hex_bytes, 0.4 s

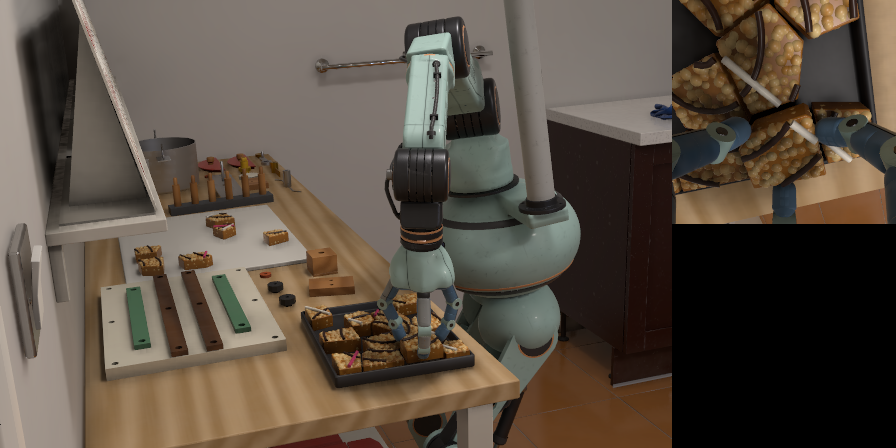R 96 521 1162, -2 100 8, 85 6 -52, 51, tips 0 -34 146, 28 16 146, -29 17 146. Base. Camera 1418, -2 28 96, 100 6 0

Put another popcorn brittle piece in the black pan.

800800800800800800A098007B880B84C83480C7BB82F809800800800
